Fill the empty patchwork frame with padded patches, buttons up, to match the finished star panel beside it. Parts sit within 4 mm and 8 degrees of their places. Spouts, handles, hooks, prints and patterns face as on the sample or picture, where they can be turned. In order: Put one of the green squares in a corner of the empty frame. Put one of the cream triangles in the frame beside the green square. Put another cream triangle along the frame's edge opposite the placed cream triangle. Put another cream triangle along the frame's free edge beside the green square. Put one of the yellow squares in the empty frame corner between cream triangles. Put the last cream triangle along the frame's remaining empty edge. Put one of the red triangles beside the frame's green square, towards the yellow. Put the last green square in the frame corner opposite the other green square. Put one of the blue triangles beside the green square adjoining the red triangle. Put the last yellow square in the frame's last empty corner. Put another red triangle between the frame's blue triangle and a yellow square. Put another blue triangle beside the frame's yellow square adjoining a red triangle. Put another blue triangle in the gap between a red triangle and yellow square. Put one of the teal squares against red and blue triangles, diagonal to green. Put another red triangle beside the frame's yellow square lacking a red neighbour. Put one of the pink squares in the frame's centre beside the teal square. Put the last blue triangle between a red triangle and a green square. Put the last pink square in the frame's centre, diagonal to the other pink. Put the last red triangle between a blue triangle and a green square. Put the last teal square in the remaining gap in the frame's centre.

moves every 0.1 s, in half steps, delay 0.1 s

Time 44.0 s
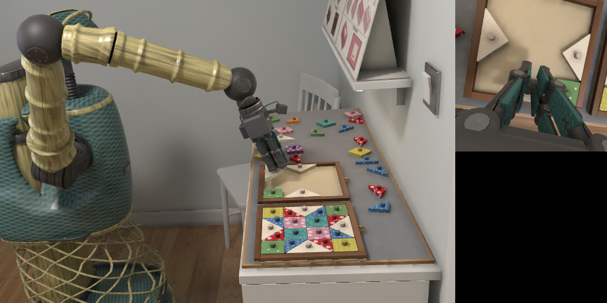C523 R519644568534594494484500401012e388548553

R500502500500502500500
R500500502
hold
R498504500
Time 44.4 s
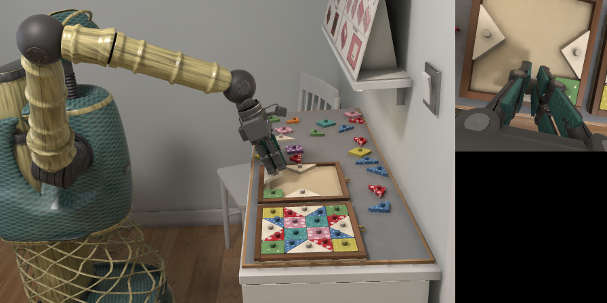C523 R518645567534594494483500401012e387548553

R499514502
R499520502
R498522500
R498518500
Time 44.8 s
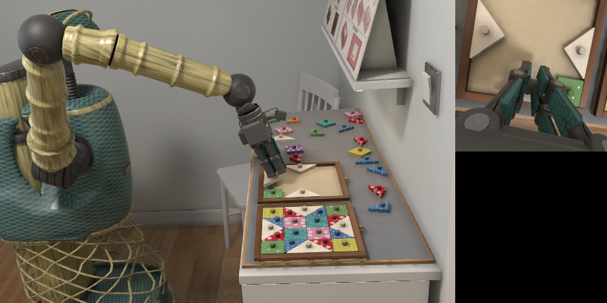C523 R518648568534594494483500401012e388549553

R499514502
R499510502
R498504500
hold
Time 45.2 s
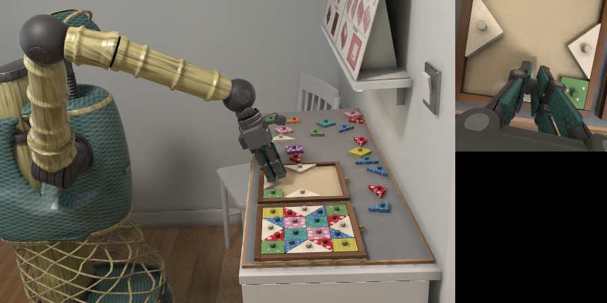C523 R518651568535594494483500402012e389549553

hold
R500502500500500502513
hold
R500500500
hold
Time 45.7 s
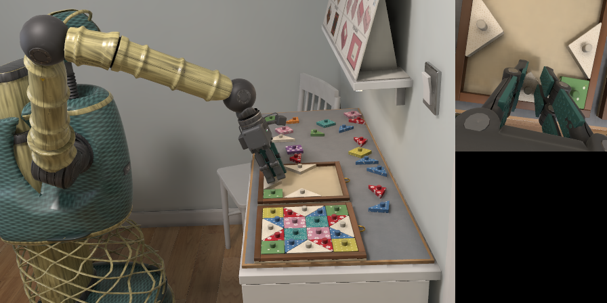C523 R518651568534594494483500402024e389549553

R500498500
R500482500e493498498
R499464504498500499500e488494501
R499454521498504499500
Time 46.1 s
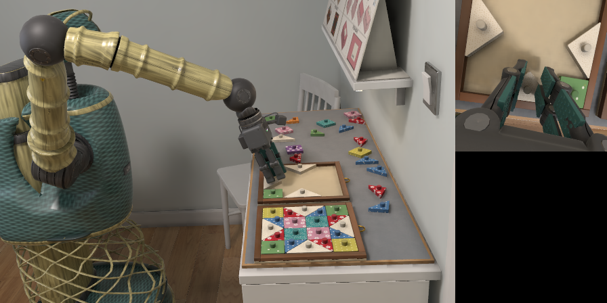C523 R518650567533594494483500402025e389549553

R499458539500508500500
R501472564500510502500
R500488582500512502500
R498498595500512500500e518470574
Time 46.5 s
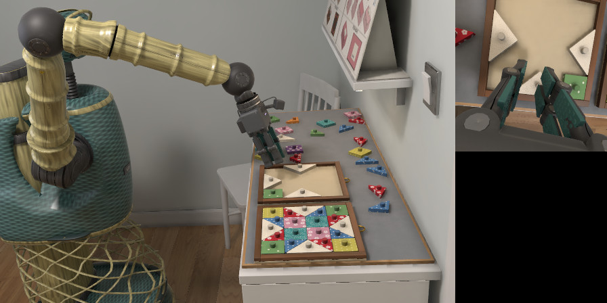C523 R517641576533594492478499402025e388544560

R497500599500512500500e518474576
R496500600500512500500e519476580
R498500601500512500500e520476582
R498502593500512502500e519482578
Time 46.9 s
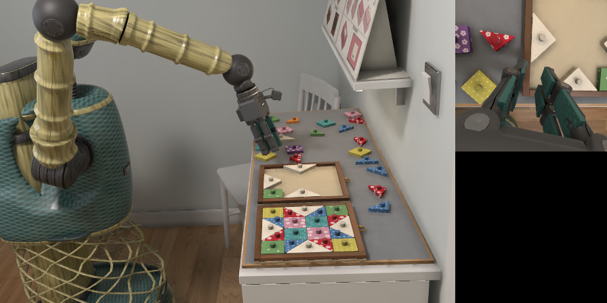C523 R517641597532594488469499405025e391538577

R497508581500512502500e517488568
R498514558502510500500e515492552
R499516537502506500500
R500510516
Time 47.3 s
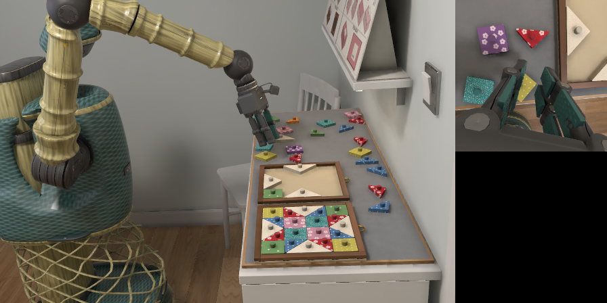C523 R516643614531594485460499408025e395534593

hold
hold
hold
R502522500
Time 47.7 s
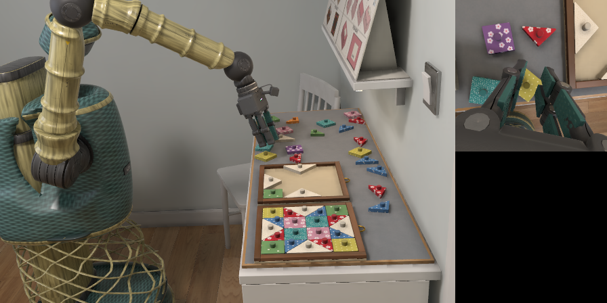C523 R516644616531594485459499409025e396534595

R502540500
R502540501
R500524502
R498510500
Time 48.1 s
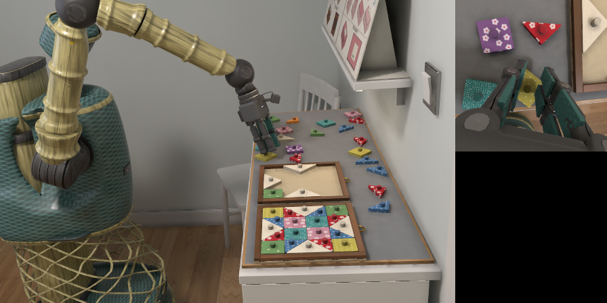C523 R517651616531594486459499409025e399535597

hold
hold
hold
R500500500500500500475
hold
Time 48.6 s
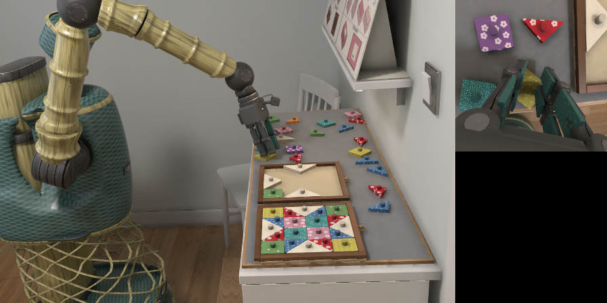C523 R516652616531594486460499409025e400535597

hold
hold
R500490500
R500472500
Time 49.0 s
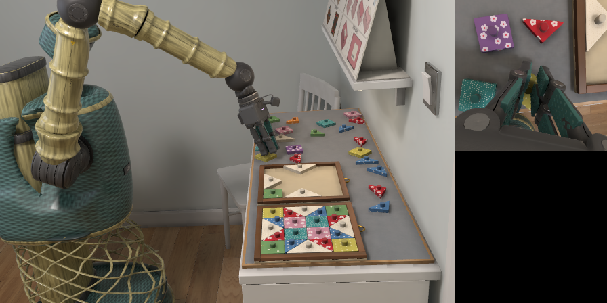C523 R516652616531594486460499409012e400535597

R501458496500496498500e479498474
R503454485500486498500e477504448
R505462470500474500500e480512425
R508474455500466502500e485522405
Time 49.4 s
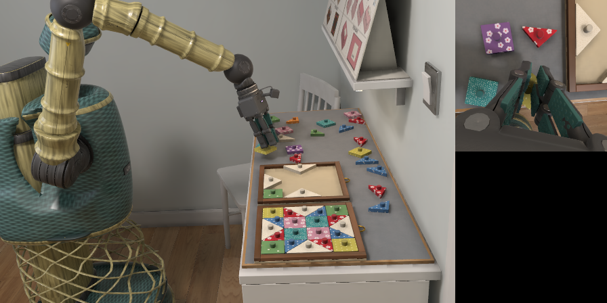C523 R517644615532594487464499407012e396535591

R510488446500462500500
R509496442500462500500
R508498440500462500500
R508500438500462500500
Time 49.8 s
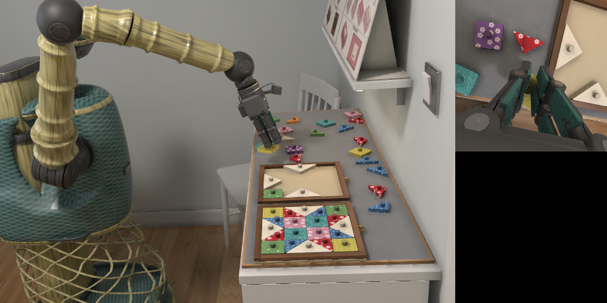C523 R519641604534594496490499400012e394541570

R506502441500462500500
R504506450500462500500
R505512460500466498500e500554424
R504518474500474498500
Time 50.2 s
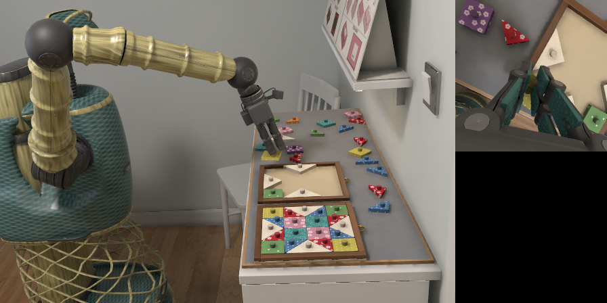C523 R520642591533594506520499402012e392553549

R501518487500484500500
hold
R500500500
hold
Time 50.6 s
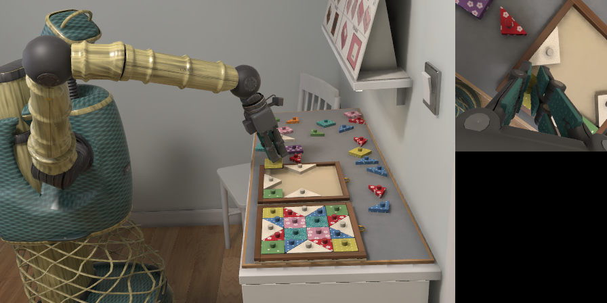C523 R521645587532594511533499406012e393559541

hold
R499512502500498500500
R497522503
R498524500
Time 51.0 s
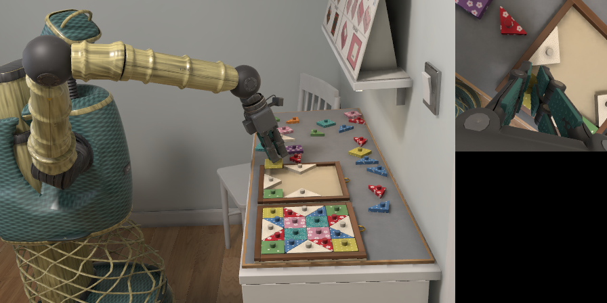C523 R520646587532594511533499406012e393559541

R500520502
R499516502
R497512503
R499506502
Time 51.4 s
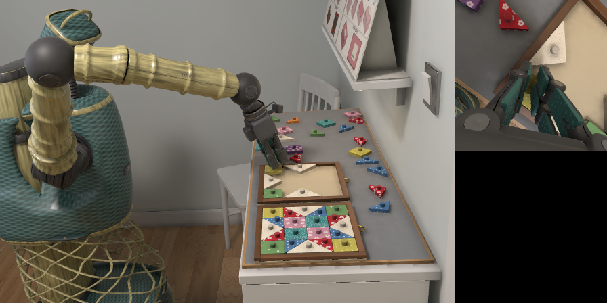C523 R520650587532594511534499406012e394560541

hold
hold
R500502502500500500513
hold
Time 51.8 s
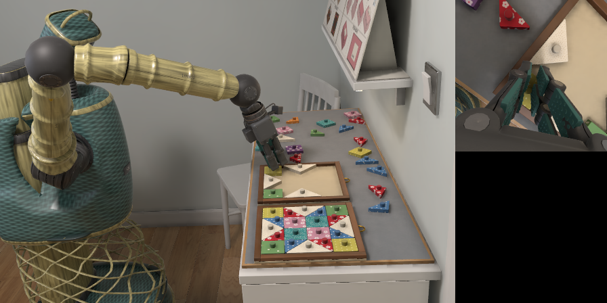C523 R520651587532594511533499406012e394560541

hold
hold
R500492500
R500474500
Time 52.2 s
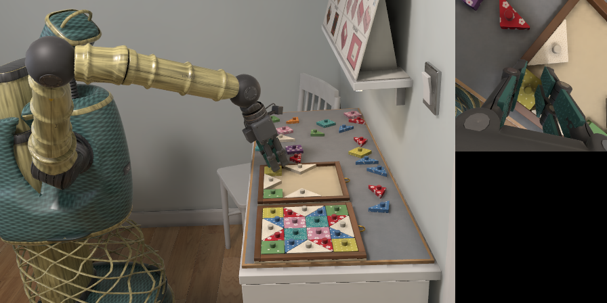C523 R520651588532594511534499406025e394560541

R500458510500504500500
R504454526500514500500e497476530
R509464547500524500500
R512482567500530500500
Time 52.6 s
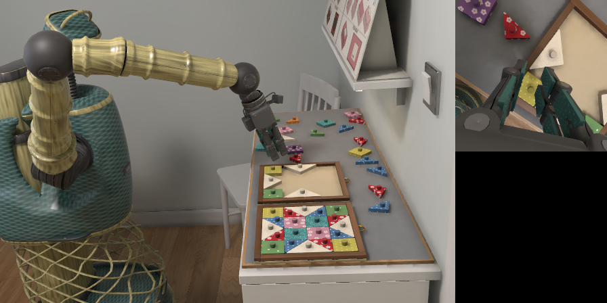C523 R521643591533594509527499404025e393557544

R516494583500534500500
R516500591500534500500e535452609
R516500593500534500500e534458613
R516500591500534500500e533462618
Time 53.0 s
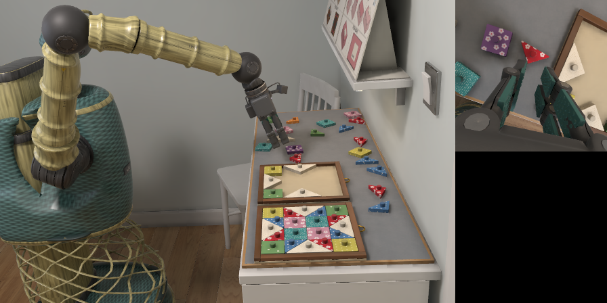C523 R524641609534594500502499400025e398546565

R516500593500534500500e529468620
R515500593500534500500e527476621
R514500591500534500500e525484619
R514498591500534500500e525490619
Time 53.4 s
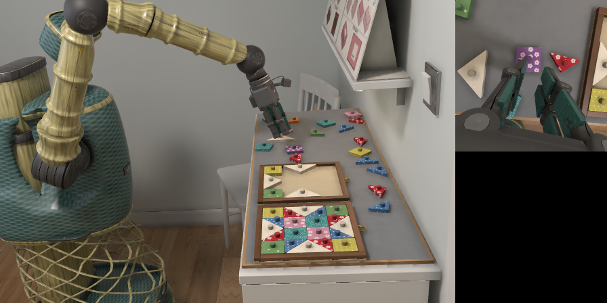C523 R527641629533594491476499403025e405539592

R515500587500534500500e524496614
R511506580500534500500e522502606
R509512562500530500500
R506516542500522500500
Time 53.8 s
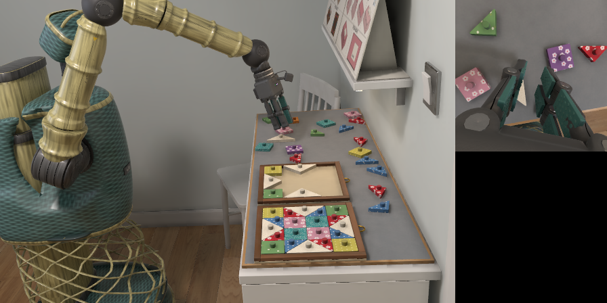C523 R530642647529594483452499413025e410538617

R503514522500514500500
hold
R500500502
hold
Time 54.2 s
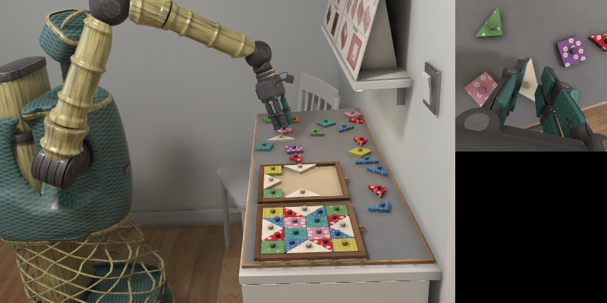C523 R530644651528594480444499417025e412539627

hold
R500520500502500500500
R501538498
R501538498
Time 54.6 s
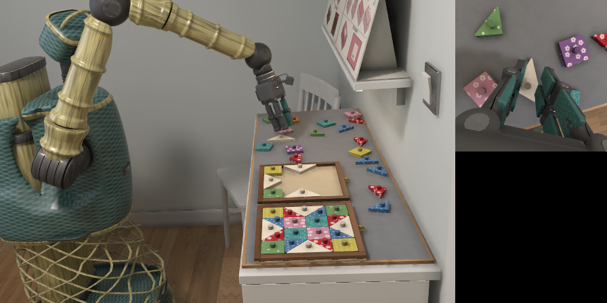C523 R530647651528594481444500417025e412539627

R500524502500500498500
R498510500
hold
hold
